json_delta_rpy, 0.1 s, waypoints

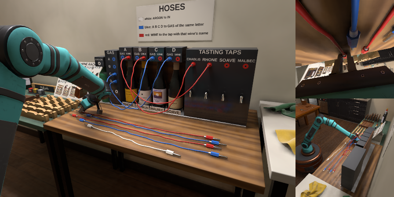R 857 391 16, 2 76 -64, -100 3 0, 15. Camera 99 -403 427, 86 41 -32, 42 -91 -3

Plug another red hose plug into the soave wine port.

{"arm": {"position": {"x": -51.5, "y": 0.5, "z": 73.1}, "rotation": {"roll": 0.4, "pitch": 3.3, "yaw": -13.7}, "grip": 0.00}}
